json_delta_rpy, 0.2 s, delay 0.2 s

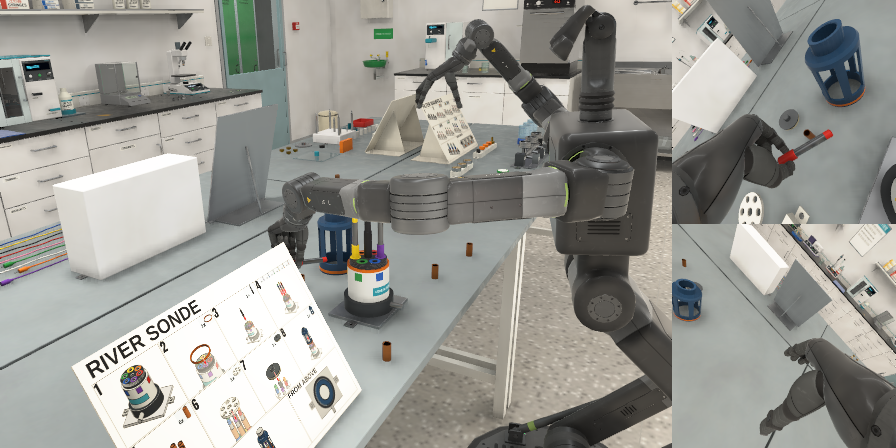R 382 -440 385, 0 0 -100, 100 0 0, 96, tips 15 -12 123, 21 106 124, 4 106 125, -13 107 122, -28 104 102. L 640 137 106, 0 0 -100, -70 72 0, 3, tips 15 -34 124, 15 -61 125, 6 -45 63, -10 -43 56, -22 -42 51. Base. Camera 199 1235 626, 28 -90 -34, -96 -28 -3

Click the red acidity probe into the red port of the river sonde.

{"right": {"position": {"x": -0.1, "y": 0.5, "z": 0.2}}, "left": {"position": {"x": -21.1, "y": 39.1, "z": -0.5}, "rotation": {"roll": -0.1, "pitch": 0.1, "yaw": 3.7}, "grip": 0.00}}
